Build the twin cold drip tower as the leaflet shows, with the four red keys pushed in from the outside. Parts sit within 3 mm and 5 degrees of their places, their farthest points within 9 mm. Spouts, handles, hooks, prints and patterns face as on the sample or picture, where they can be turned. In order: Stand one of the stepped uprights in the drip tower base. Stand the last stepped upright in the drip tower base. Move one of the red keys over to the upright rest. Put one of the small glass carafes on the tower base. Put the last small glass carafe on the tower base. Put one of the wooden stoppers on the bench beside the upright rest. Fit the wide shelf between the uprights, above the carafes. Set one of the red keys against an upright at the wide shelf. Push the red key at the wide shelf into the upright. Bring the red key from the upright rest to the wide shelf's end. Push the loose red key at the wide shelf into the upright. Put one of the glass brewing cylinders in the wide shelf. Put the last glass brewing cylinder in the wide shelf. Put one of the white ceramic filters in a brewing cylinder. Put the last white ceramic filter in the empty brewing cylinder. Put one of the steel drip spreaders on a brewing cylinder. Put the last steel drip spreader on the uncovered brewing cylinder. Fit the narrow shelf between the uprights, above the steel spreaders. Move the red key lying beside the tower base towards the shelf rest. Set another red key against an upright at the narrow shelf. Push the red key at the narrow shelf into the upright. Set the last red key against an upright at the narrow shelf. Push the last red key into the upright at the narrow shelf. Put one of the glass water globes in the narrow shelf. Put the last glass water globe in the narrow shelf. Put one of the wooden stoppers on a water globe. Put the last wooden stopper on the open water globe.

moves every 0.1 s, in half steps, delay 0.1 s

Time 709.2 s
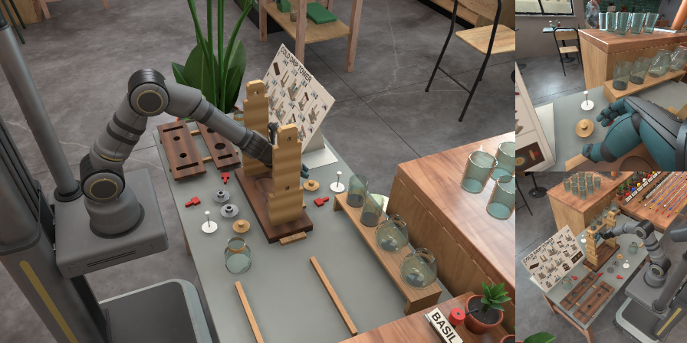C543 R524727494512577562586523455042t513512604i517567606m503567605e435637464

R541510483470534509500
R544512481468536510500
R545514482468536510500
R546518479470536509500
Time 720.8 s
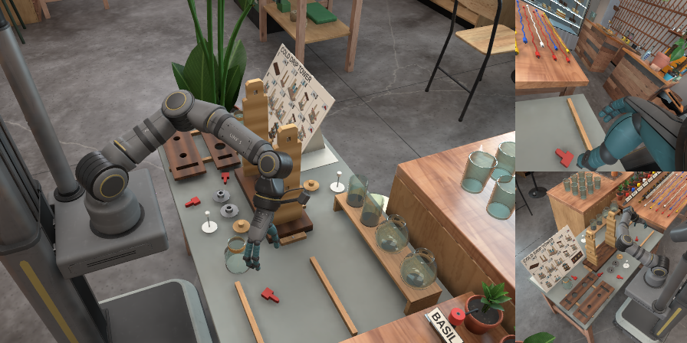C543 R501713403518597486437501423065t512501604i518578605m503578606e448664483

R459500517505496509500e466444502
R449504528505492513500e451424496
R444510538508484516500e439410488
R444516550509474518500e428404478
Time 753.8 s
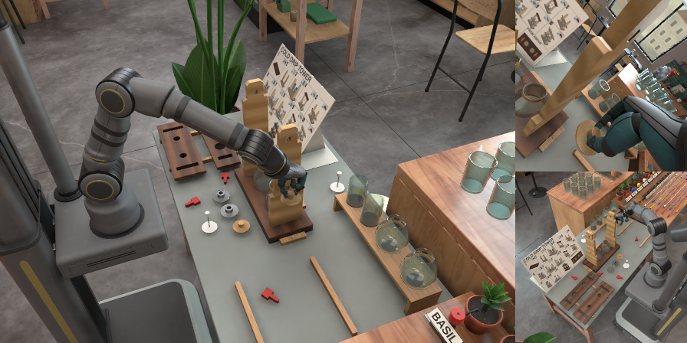C543 R516703441498600497591503540006t513525604i513550605m506538553e425629449

R437616461503508498500
R439620464
R441622468502506499500e528514481
R446620472e539520479
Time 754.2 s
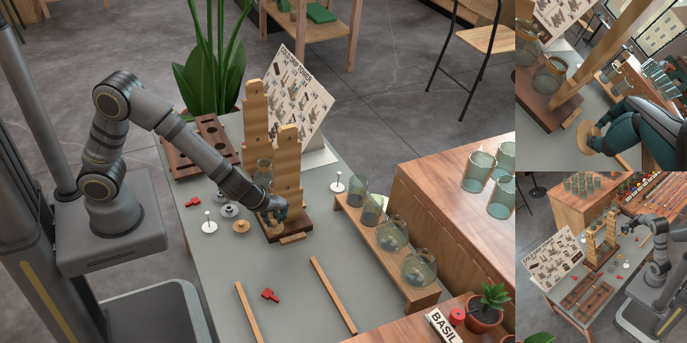C543 R505723435499600499593501536006t513525604i513550605m506538553e424629446

R452616478501504497500e547526477
R462602483
R475584489
R487560494
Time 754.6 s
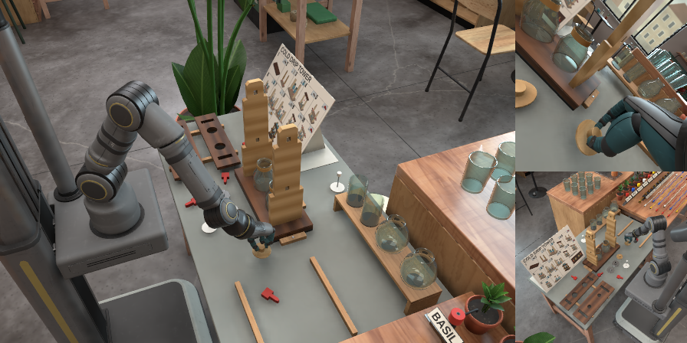C543 R497743431500600500594500534006t513525604i513550605m506538553e431633442

R496538498
R499520498
hold
hold
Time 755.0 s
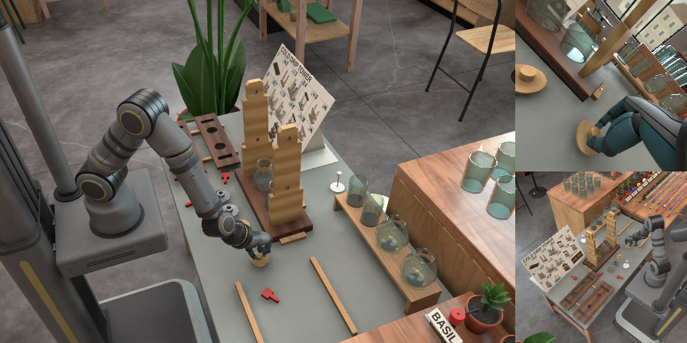C543 R496749431500600500594500534006t513525604i513550605m506538553e436636440

Rt502511497
hold
Rt501508498i501493498
Rt500503499i500498499
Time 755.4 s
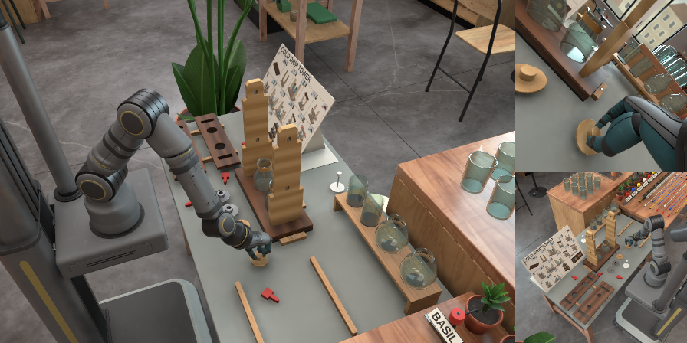C543 R496749430500600500594500535006t514525604i513550605m506538553e437636440

Rt499499500i500501500
Ri500501500
Rt500498500i500501500
Rt500497500i500502500
Rt500495500i500507500m500500501
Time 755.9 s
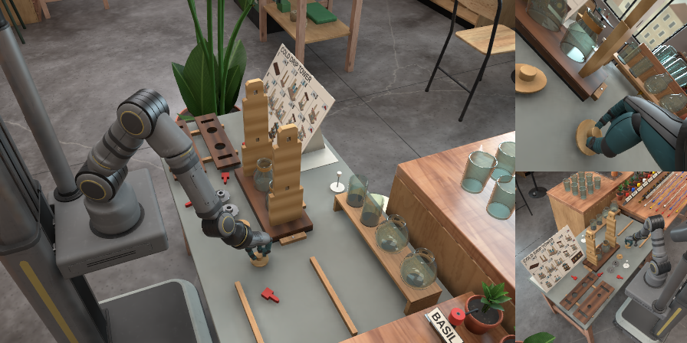C543 R496749430500600500594500534010t513523604i513552605m506538553e437636440

Rm500500502
Rt500499500m500498506
Rm500499507
R501498502m500499506
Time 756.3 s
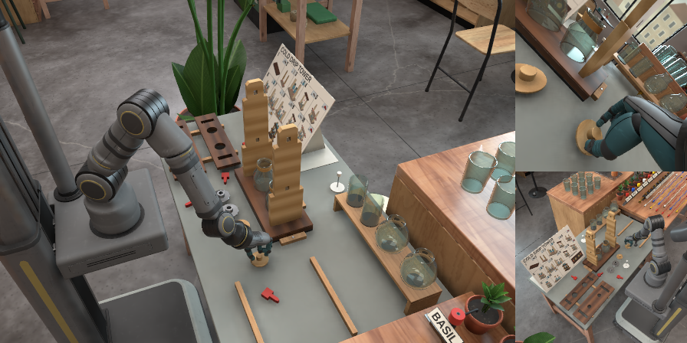C543 R496749430500600500594500534016t513519604i513559606m506536557e437636440

R501490502m500500504
R499476503t500497500i500503500
R494456513498494501500t500492500i500508500
R487438529497488499500t500486500i500513500
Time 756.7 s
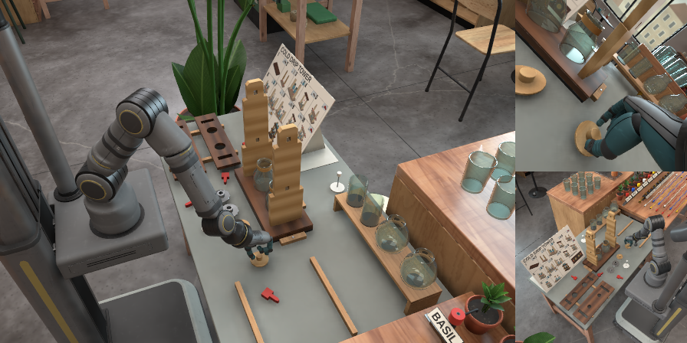C543 R496748431500600500594500535016t513519604i513560606m506536561e436636440

R472432559491476501500t500483500i500516500
R460434585486470504500t500482500i500518499
R450444600480464510500t500482499i500517498
R450452604478462513500
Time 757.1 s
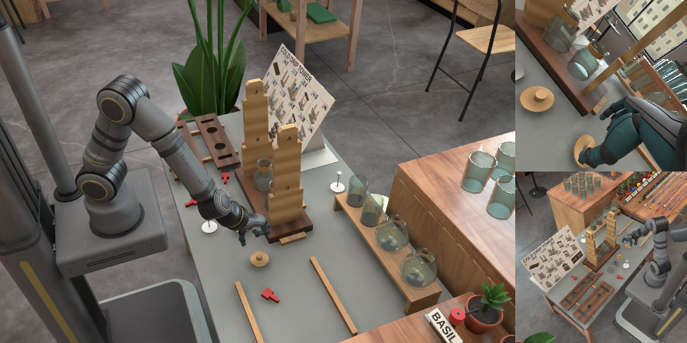C543 R491736441500600494588503547047t513499605i513581605m506536562e421627446

R454462598478462518500
R456466594478464522500
R457470588479466524500
R460472585478466525500
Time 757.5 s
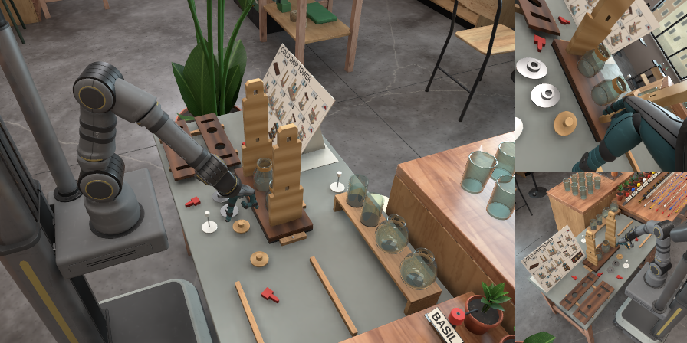C543 R483729458492598480575519564060t513490603i513589604m506536562e411625450

R460474582480466526500
R460476582481466527500
R460476582484466528500
R460476585487464529500
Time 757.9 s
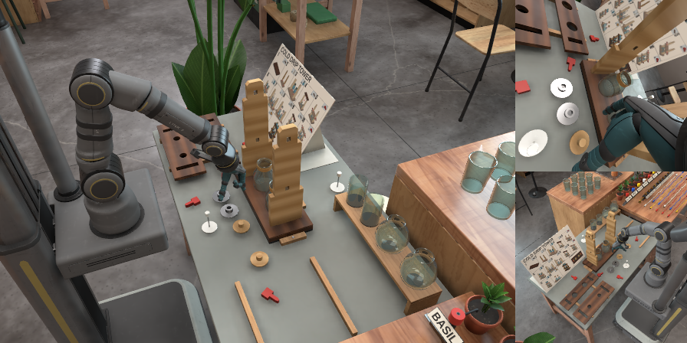C543 R476725472484593467556537574060t513490603i513589604m506536562e410624452

R456474587489464528500
R454474590493462527500
R450474595497462525500
R446474600503460524500
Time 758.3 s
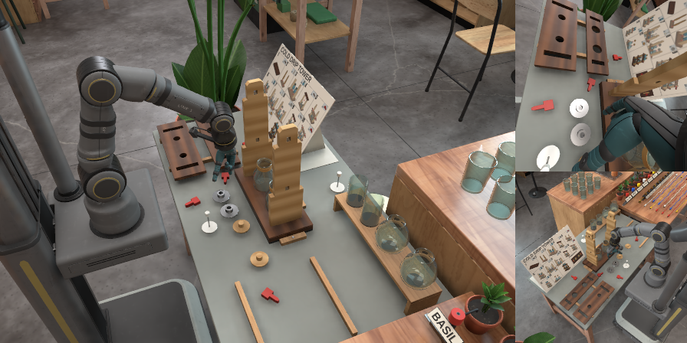C543 R469721484478588457536548580060t513490603i513589604m506536562e412625455

R443472604509458518500
R440470603515458514500
R442470602520460507500
R442472598524460502500
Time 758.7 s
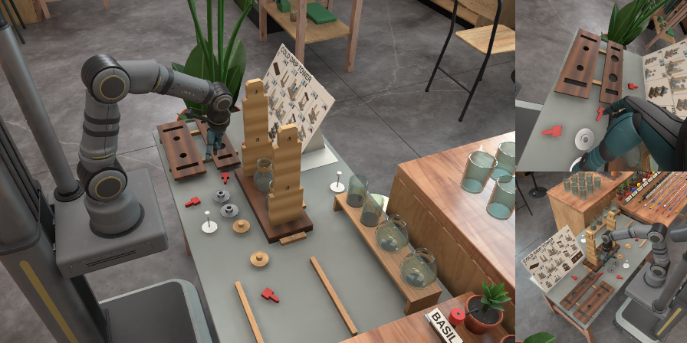C543 R459716502479586454509548587060t513490603i513589604m506536562e414626459

R443474592527462495500
R445476587531464489500
R447478583530468484500
R447482578531470482500
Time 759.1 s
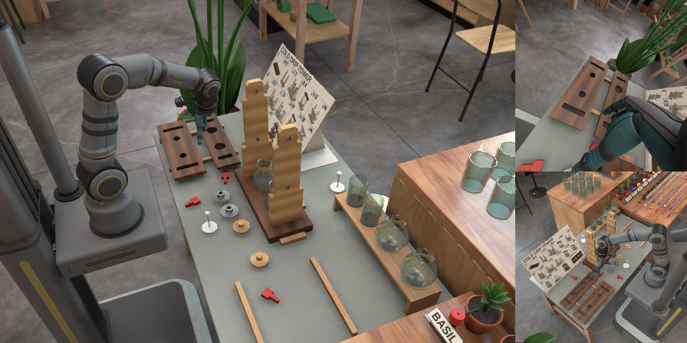C543 R450712519490593464489535593060t513490603i513589604m506536562e411626460

R449484575530472480500
R448486573531472477500
R450488572530474475500
R446492574529476471500
